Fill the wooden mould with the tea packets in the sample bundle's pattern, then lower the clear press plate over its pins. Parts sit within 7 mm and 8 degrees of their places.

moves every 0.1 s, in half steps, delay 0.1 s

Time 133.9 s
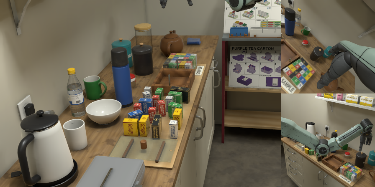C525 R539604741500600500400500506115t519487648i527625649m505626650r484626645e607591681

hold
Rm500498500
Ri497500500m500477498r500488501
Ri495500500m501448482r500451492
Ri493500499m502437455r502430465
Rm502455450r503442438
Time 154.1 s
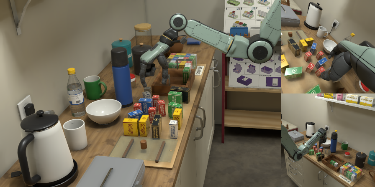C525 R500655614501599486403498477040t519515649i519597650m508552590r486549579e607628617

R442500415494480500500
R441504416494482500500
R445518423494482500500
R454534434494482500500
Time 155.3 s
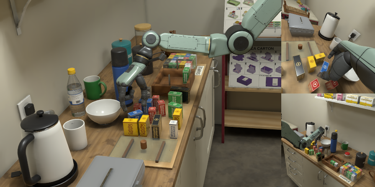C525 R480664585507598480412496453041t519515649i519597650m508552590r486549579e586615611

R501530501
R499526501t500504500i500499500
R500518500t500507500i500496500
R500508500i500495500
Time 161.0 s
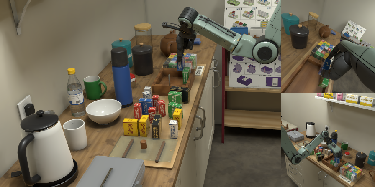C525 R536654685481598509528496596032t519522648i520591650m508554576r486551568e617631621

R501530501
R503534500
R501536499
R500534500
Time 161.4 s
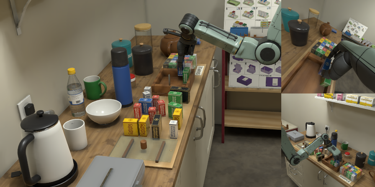C525 R537661685481598509528497596032t519522648i520591650m508554576r486551568e619632620

R501526501
R503518500t501506500i500495500
R503512500t500502500i500498500
R500506500t500499500i500501500
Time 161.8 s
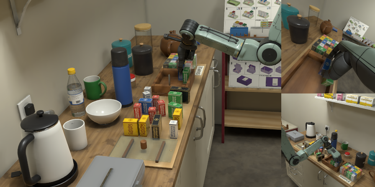C525 R537667686481598509528497596032t520522649i520592650m508554576r486551568e621633619

R500502500
Rt500499500
Rt500499500i500501500
Rt500497500i500503500
Rt500493500i500507500m500499504r500499503
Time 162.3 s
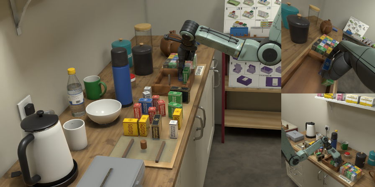C525 R537667686481598509528497596035t519520649i520594650m508554576r486551568e621633619

Rt500493500m500498508r500498507
Ri500503500m500498509r500497508
R500498500t500504500i500497500m500499509r500498509
R500484500500498500500t500509500i500493500m500500506
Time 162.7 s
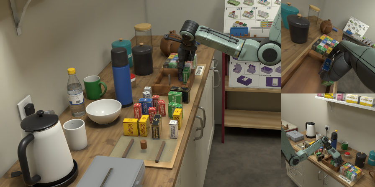C525 R537667686481598509528497596044t519513649i520600650m508552585r486548575e621633619

R500468497500496500500t500511500i500491500
R494456483500486497500t500511500i500490500
R483452465500474494500t500499500i500498500
R476462446500468494500t500502500i500496500m500500499r500501499
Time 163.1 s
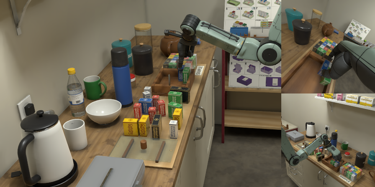C525 R536659683481598507520497598026t519526649i520589650m508552589r486548580e621633619

R471478433500466497500t500499500i499499500m500501500r500501500
R468490428500464497500t500504500i500495500
R468496425498464496500t500501500i500498500m500500501
R468500425498464496500t501505499i501494499m500500499r500500498
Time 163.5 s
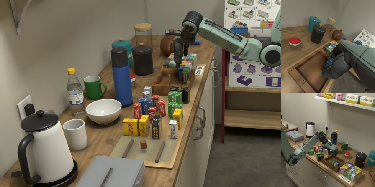C525 R529655668484599503493496600025t519526649i520586650m508553589r486549580e622633616

R467500426500466497500t500502500i500498500m500500501r500499500
R467500426500466497500t500502500i500498500m499500500
R468500425501464496500t500505499i500495499m500500498r500500498
R470500426501464496500t500499500i499500500m500500501r500500501
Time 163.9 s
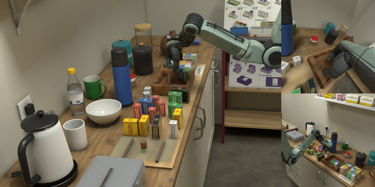C525 R522655651487599500467496594020t520529649i520584650m508552589r486548579e622634612

R468500425500466497500t500499500i500501500m500500501r500500501
R468500425500466497500
R468500425501464496500
R467500426503464497500
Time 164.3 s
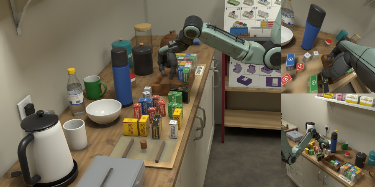C525 R516655634491600498443496582020t519529648i520583650m508552589r486548580e621633609

R468500425501466499500
R468500425501466499500
R468500425501464499500
R468500425501466499500
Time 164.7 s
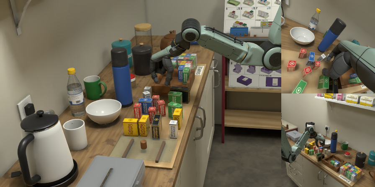C525 R508655617493600499423496563020t519529648i520583650m508552589r486548580e618632607

R468500425501466499500
R468502425501464499500
R468508428503464500500
R472522436503468500500
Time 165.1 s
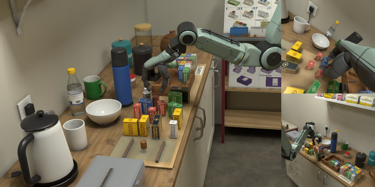C525 R501656600496600499408496540020t519529648i520583650m508552589r486548580e614631603

R478536447503470500500
R487536469501476501500
R495530487500484500500
R500518497
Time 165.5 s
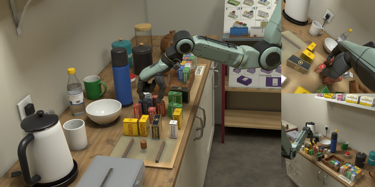C525 R497663590496600501402496520020t519529648i520583650m508552589r486548580e612630601

hold
hold
hold
R500512503
R499524504
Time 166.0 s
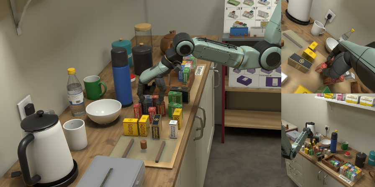C525 R497664590496600501402496519020t519529648i520583650m508552589r486548580e612630602

R499530501
R500526500t500501500
R501518499t500504500i500497500
R500510500
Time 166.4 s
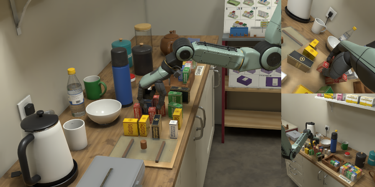C525 R497670591496600501402496519020t519529648i520583650m508552589r486548580e613630602

Rt500504500i500497500
Rt500503500i500497500
Rt500503500i500497500
Rt500503500i500496500
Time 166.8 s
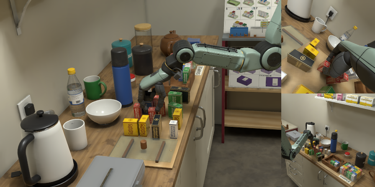C525 R497671591496600501402496519014t520534648i521580650m508552589r486548580e613631602

Rt500503500i500496500
Rt500501500i500499500
R500498500t500504499i500496499m500500498r500500498
R500484500t501506498i501494498m500500496r500500496
R500464500
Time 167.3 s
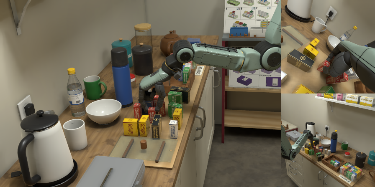C525 R497671591496600501402496519011t520535648i520578650m508552588r486548579e613631602

R501438501t500507498i501493498m500500496r500500496
R505418507m500500496r500500497
R508408518500502500500m500500496r500500497
R511410532m500500496r500501497
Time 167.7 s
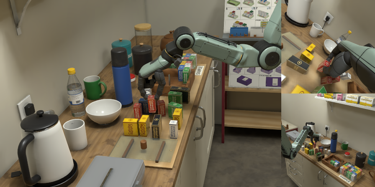C525 R498656592496600501402496519010t519536648i521577649m508553583r486548574e611630602

R521426554500502500500
R530444574t501507499i501494499m500500496r500501497
R535470586500502497500
R540490593500504497500m500501497r500501497
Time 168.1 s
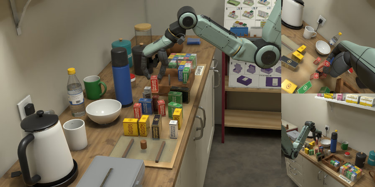C525 R503641605495600501402495520010t519536648i521577650m508553578r486549570e610629605

R540498593
R540498593501502499500
R538500595501504499500r500502499
R538500595
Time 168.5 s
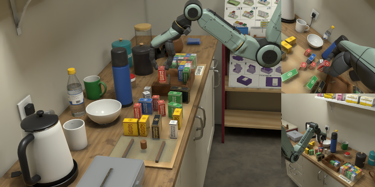C525 R511640623496600501403496522011t520536648i521578650m508554576r486550568e615631612

R540500593
R540500593500502500500
R538500592500504500500
R538502592501504499500
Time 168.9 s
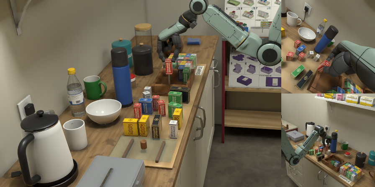C525 R520640646495600500403495524011t520536648i521578650m508554576r486552567e620632618

R540502593
R540504590501502499500
R536514585500504500500
R532524575
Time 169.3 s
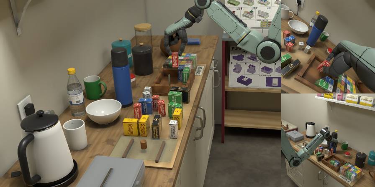C525 R529641667496600500404496526011t520536648i521578650m508554576r486552567e623632624

R521532549503502500500
R510532522503502500500
R503520506
hold
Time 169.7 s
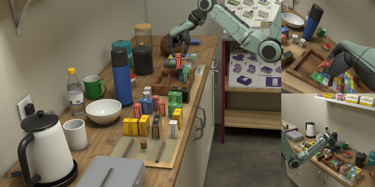C525 R533648676496600501404496527011t520536648i521578650m508554576r486552567e626633626

hold
hold
R501506499501502501500
R503512497502504504500
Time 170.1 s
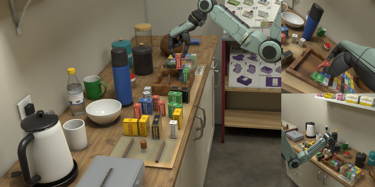C525 R533648676495600501404495528011t520536648i521578650m508554576r486552567e626633626

R503520497
R504528498
R501530501
R501532501
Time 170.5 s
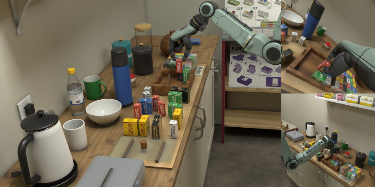C525 R534653675494600502404494529011t520536648i521578650m508554576r486552567e629634624

R501534501
R503532500
R503524500
R501518501t501505499i500495499
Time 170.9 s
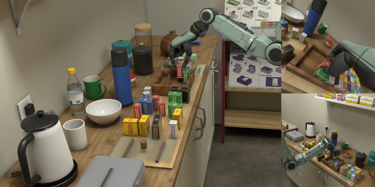C525 R534660676494600502404494529011t520536648i521578650m508554576r486552567e632635622

R501514501t500502500i500498500
R501508501t500499500i500501500
hold
Rt500499500i500501500
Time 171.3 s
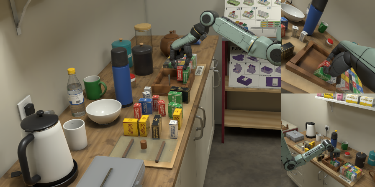C525 R534663676494600502405494529013t520535649i521579650m508554576r486552567e633635621

Rt500499500i500501500
Rt500497500i500503500
Rt500493500i499506500m500499504r500498503
Rt500493500m500499508r500497507
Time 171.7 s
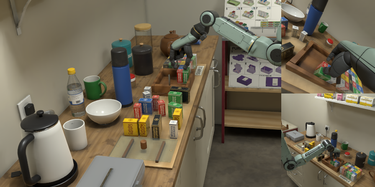C525 R534663676494600502405494529016t519533649i521581650m508554576r486552567e633635621

Rm500498509r500497508
Rm500500507r500498507
R500498497m500501505r500499505
R498484496500498500500t500496500i500503500m500500503r500500504
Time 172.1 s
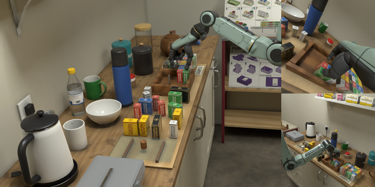C525 R534663676494600502405494529023t519527649i520586650m508552586r486548577e633635621

R495470490500492500500t500493500i499507500m500500502
R484466467500482500500t500490500i499509500
R473470440499472499500t500491500i500508500m500501501
R465480422499466499500
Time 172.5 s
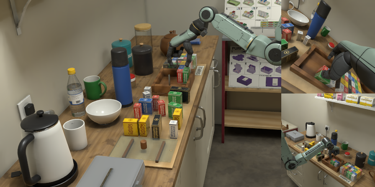C525 R532657670494600501402494519036t519519649i519594650m508552589r486548580e631635622

R462492414500464500500
R461498413500464500500
R462498414499464499500
R462498414497464500500
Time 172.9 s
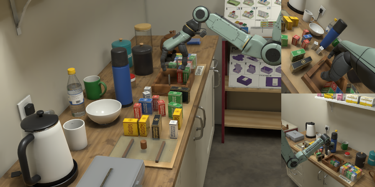C525 R524655652494600500400495492041t519515649i520597650m508553590r486548580e627634621

R462500414497464500500
R462500411499464499500
R461500413500464500500
R461500413499464501500
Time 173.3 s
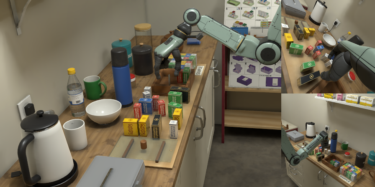C525 R515655632496600499406495465041t519515649i520597650m508553590r486548580e620632620

R462500414497464500500
R462500414497464500500
R461500413499464501500
R461500413500464500500
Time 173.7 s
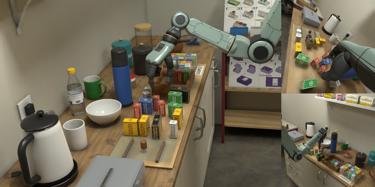C525 R507655613496600497420495440041t519515649i520597650m508553590r486548580e610629618

R462498414500464500500
R462498414499466501500
R461500413497466500500
R462502414499464499500
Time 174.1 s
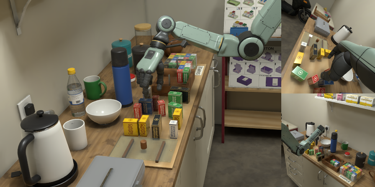C525 R498655593497600497439496421041t519515649i520597650m508553590r486548580e598623614

R462506414500464500500
R465520422499466501500
R471532433499468501500
R483538460499476501500
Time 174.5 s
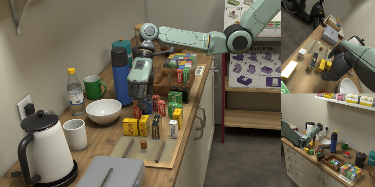C525 R491658575499600497463496407041t519515649i520597650m508553590r486548580e584613608

R492534485499486501500
R499520499499494501500
hold
hold
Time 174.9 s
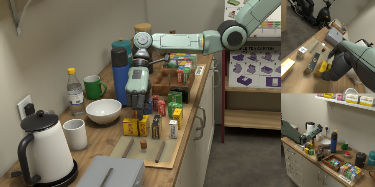C525 R489664571499600496473496404041t519515649i520597650m508553590r486548580e579608606

hold
R499514501
R497526500
R500528500
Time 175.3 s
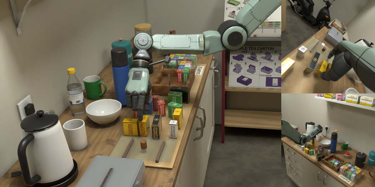C525 R489666571499600496472496404041t519515649i520597650m508553590r486548580e579608606

R500524500t501504500i500498500
R500518500t501507500i500495500
R500510500501500501500t500506500
Rt500504500i500495500
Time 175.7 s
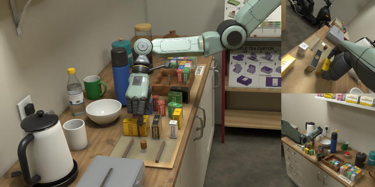C525 R489671571499600496472496404035t520519649i520594650m508553590r486548580e578608606

Rt500503500i500494500
Rt500501500i500497500
Rt500505499i500494499m500500497r500500497
Rt501507499i501493499m500499496r500500496
Rt501510499i501491499m500500496
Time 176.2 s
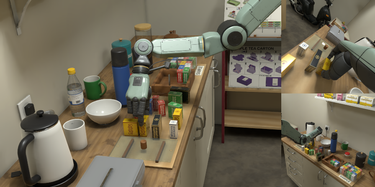C525 R489671571499600496472496404033t519520649i519591650m508553589r486548579e579608606

R500498500i501492499m500500496r500500497
R500482500t500509499m500500496r500500497
R500462500t500508499m500500496r500500497
R500438500m500500496r500501497
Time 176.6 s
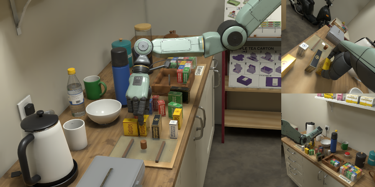C525 R489670571499600496472496404031t520521649i520591650m508553583r486548574e579608606

R501416501m500500496r500501497
R502406510499510499500
R507408525500522497500m500501497r500501497
R518428552501530499500
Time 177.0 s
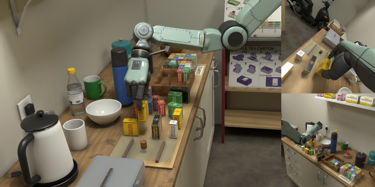C525 R489655571498600496471496404031t520521649i520590650m508553579r486549571e579609606

R525452577500532500500
R530474592499534499500r500502499
R530490598500534497500
R531500599500534497500
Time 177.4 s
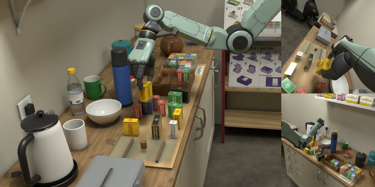C525 R494640587497600497448495415032t520521649i520590650m508554576r486551568e587616612

R531502599501534499500
R531502599501534499500
R531502599501534499500
R530502601501534499500
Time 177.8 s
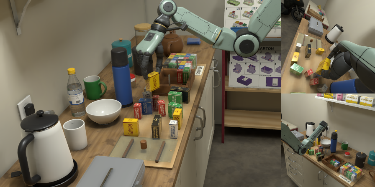C525 R501640609497600497427495432032t520521649i520590650m508554576r486552568e597622619

R530502601501534499500
R530502598501532499500
R531500596501532499500
R531500596501534499500
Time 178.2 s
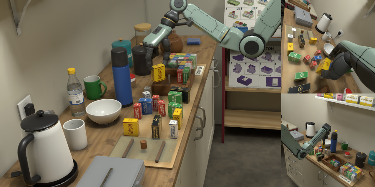C525 R507641631496600498412496452032t520521649i520590650m508554576r486552568e605625625

R530500598503534500500
R531500599501534501500
R531500599500534500500
R531500596501534499500
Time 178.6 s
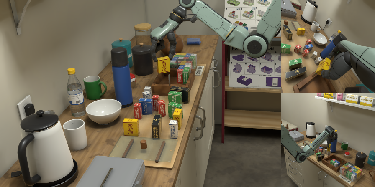C525 R514640653496600499403495477032t520521649i520590650m508554576r486552568e611627630

R529500596501534499500
R529502596501532499500
R531504596503532500500
R530514589503532500500
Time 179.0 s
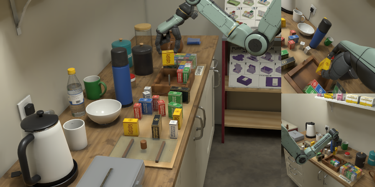C525 R521641674496600499400496502032t520521649i520590650m508554576r486552568e614627635

R525524580501530499500
R515532552501524499500
R507532522503516500500
R502520504
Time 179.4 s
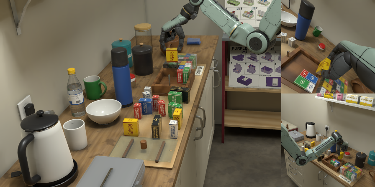C525 R526645691497600500403497524032t519521649i520590650m508554576r486552568e617627638

hold
hold
R500500500
R500502500
